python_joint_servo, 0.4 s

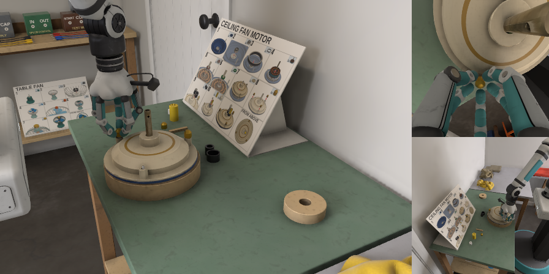R joints -35 14 132 0 34 -143, 374 223 95, 0 0 -100, -100 2 0, 24, tips 0 -20 147, 19 -6 146, 11 16 147, -11 16 147, -19 -6 146. Torso joints 661. Base. Camera 197 -640 511, 38 80 -46, 90 -43 -1
arm.servo_j([-0.617, 0.250, 2.297, -0.003, 0.594, -2.499])
arm.gripper.move(0.024)
arm.move_thumb(0.000, -0.020, 0.147)
arm.move_index(0.019, -0.006, 0.146)
arm.move_middle(0.011, 0.016, 0.147)
arm.move_ring(-0.011, 0.016, 0.147)
arm.move_little(-0.019, -0.006, 0.146)
torso.move(0.661)
base.move(0.000, 0.000, 0.000)

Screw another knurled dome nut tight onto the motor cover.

arm.servo_j([-0.618, 0.251, 2.298, -0.005, 0.593, -2.925])
arm.move_index(0.019, -0.007, 0.147)
arm.move_middle(0.012, 0.016, 0.146)
